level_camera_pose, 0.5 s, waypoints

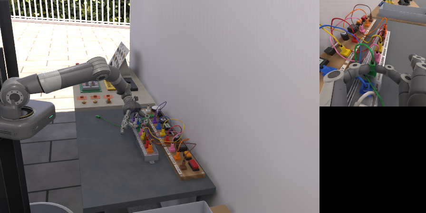R -71 790 1531, 43 56 -70, -85 0 -52, 10, tips 0 -19 157, 30 104 171, 0 14 160, -30 104 172. Base. Camera 863, 2 39 92, 100 -6 0
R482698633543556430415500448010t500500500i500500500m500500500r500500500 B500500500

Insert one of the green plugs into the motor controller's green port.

R482699633543556430415500448000t500523486i500496502m500466474r500497501
